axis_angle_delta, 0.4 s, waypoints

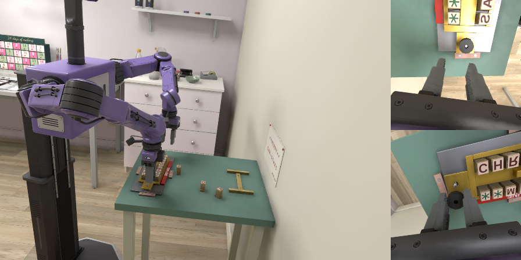R 404 -97 65, 1 0 -100, -9 100 0, 27. L 375 199 90, 0 0 -100, -100 3 0, 37. Base. Camera 730 -1012 666, -17 91 -38, 97 22 10

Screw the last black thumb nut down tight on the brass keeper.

right position: -1.0 0.0 -0.4; rotation: 0.00 0.09 1.00 4.9; gripper: 0.0
left position: 0.1 0.0 0.0
base: 0.0 0.0 0.0
